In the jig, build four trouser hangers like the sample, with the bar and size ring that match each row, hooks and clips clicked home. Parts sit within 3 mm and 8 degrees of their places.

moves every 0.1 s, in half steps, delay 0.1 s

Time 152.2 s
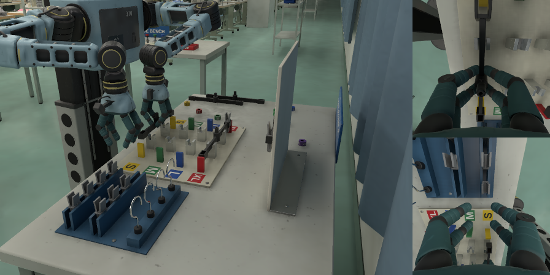C524 R442604466500600500405500531032t519476631i519524631m481524631r481476631e366540464 L460615534500600500595500469002t519509630i519491630m481491630r481509630e502535593

R485534486
R493522497
R498510501500500500500
hold
hold
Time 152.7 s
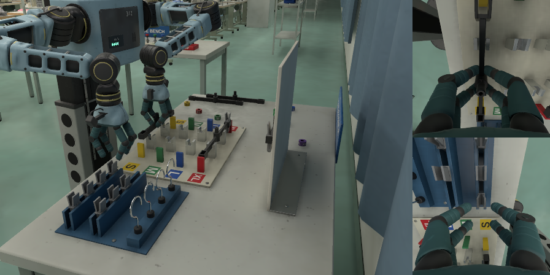C524 R441609464500600500405500531032t519476631i519524631m481524631r481476631e365540464 L460615534500600500595500469002t519509630i519491630m481491630r481509630e502535593

hold
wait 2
R499498506 L501500504
R500498507 L502500506
R502498506
hold
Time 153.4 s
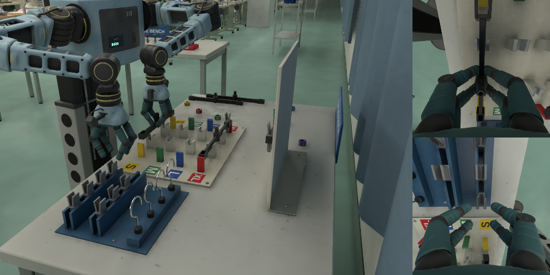C524 R441609464500600500405500531032t519476631i519524631m481524631r481476631e365540464 L460615534500600500595500469002t519509630i519491630m481491630r481509630e503535593

hold
R500498503
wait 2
R498510504 L499502506501500502500
R497526502 L499508506501500504500
R497536502 L499516506
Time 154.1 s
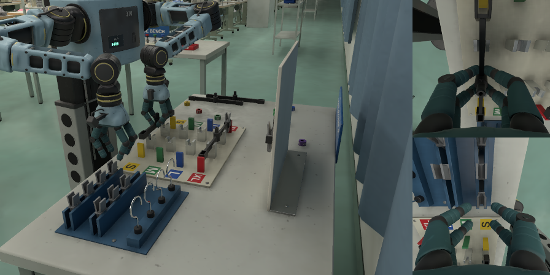C524 R441610464500600500405500531032t519476631i519524631m481524631r481476631e366540464 L460615534500600500595500469002t519509630i519491630m481491630r481509630e503536593

R500536503 L498520504
R500530503 L500522503
R500522503t500502500i500498500m500497500r500502500 L500518503
R498516501t500511500i500488500m500488500r500512500 L500514503
R498510504t500511500
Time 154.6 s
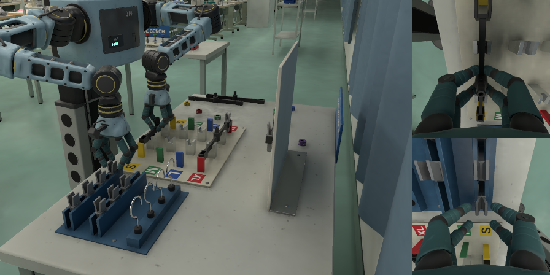C524 R441617464500600500405500531029t519478631i519523631m481523631r481477631e367542464 L460620535498600501595502469002t519509630i519491630m481491630r481509630e503538593

R500506503t500503499i500493498m500493498r500506498
Rt500501500i500498500m500498500r500501500
Rt500504499i500493498m500493498r500506498
Rt500512496i500483493m500483493r500517494
Rt500518492i500474486m500475486r500525487
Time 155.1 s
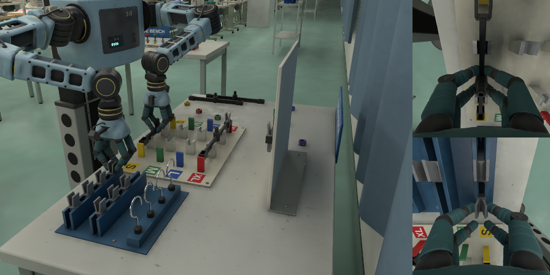C524 R441618464500600500405500531011t519486630i519513631m481511630r481488630e367542463 L460620534498600501595502469002t519509630i519492630m481491630r481509630e502539593

Ri500474485m500479487r500522487
R498488504t500517492i500474486m500481489r500519489 Lt500490496i500517492m500518491r500482491
R498460504 L501502504t500498499i500504498m500505498r500496498
R500428503 L501504504t500502500i500498500m500498500r500502500
R500396503500502500500 Lt500504500i500497500m500497500r500503500
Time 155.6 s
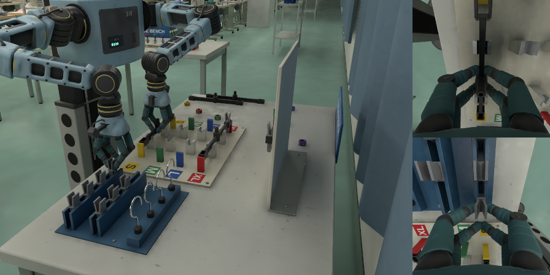C524 R441615464500600500405500531008t519488630i519512630m481505628r481494628e367542464 L460620534498600501595502469004t519510630i519491630m481490631r481510631e502539593

R501382504 L499494506t500507500i500493500m500492500r500507500
R500384507 L500462503t500509501i500490500m500490500r500510500
R504402519 L498428501t500506501i500492500m500493500r500507500
R512430548 L500402503500496500500i500496501
R520456579 L504396512500492500500
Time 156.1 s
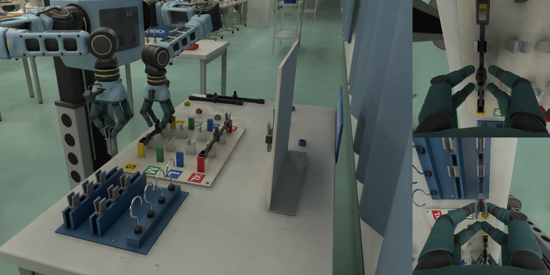C524 R441592466500600500405500532008t519488630i519512630m481505628r481494628e364538464 L460613535498600500595502469023t519520631i519481630m481481631r481519631e503536594

R528478608 L520412535500482500500
R534494623e570516482 L535436559500474500500
R535502632e584524484 L547462580500468500500
R535506632e597526488 L552482590502464499500t500501500i500499500m500499500r500501500
R533508629 L555496594503464500500
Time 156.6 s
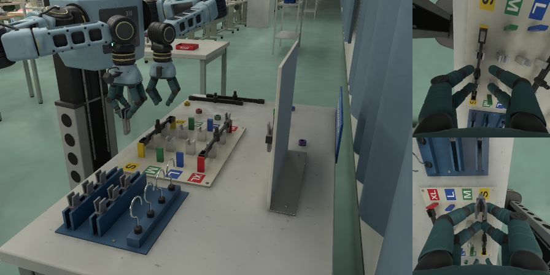C524 R448589489500600499405500532008t519488630i519512630m481505628r481494628e376541461 L467598544498600499599501484023t519520631i519480631m481480631r481520631e508527605

R533508622 L555504594503464500500
R530508614 L555508594503464500500i500499500
R529506610 L553510592502464499500
R525506605 L551512592502464499500
R526506602 L549514590502466499500
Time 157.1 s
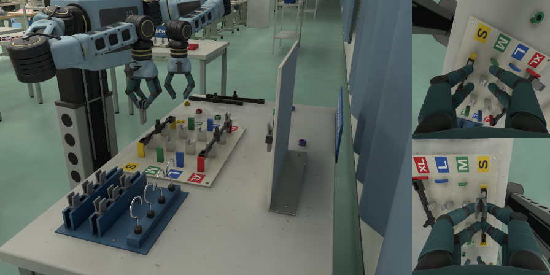C524 R455591514499600499405500532008t519488630i519512630m481505628r481494628e399548461 L479599563499600499599501511025t519521631i519479631m481479631r481521631e514526627

R524506599 L549514590503466500500e488506604
R524506599e599500542 L550512587503466500500e482506606
R524506596e594488546 L550512587502466499500e474508605
R526506595 L549512586502466499500
R526506595 L549512586502466499500
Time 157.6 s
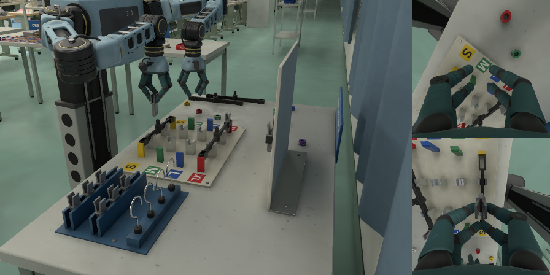C524 R462593536499600499405499532008t519488630i519512630m481505628r481494628e425549471 L491603584499600499593502538026t519521631i519479631m481479631r481521631e510528656

R524506596 L550512587502466499500
R523506594 L551512589502466499500
R523508594 L552512590502464499500
R522514590 L550512594502464499500
R519524578 L548514598503462498500
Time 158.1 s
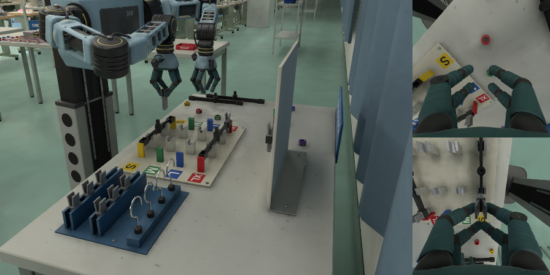C524 R467594555499600499405499532008t519488630i519512630m481505628r481494628e439551483 L502605600499600499581502558026t519521631i519479631m481479631r481521631e501533673

R512536555 L539514600502462499500
R505540531 L532514603502462499500
R499532513 L523512604502464499500
R498518504 L518512608503462498500e401532554
R497510500 L511512612503462498500e395536545
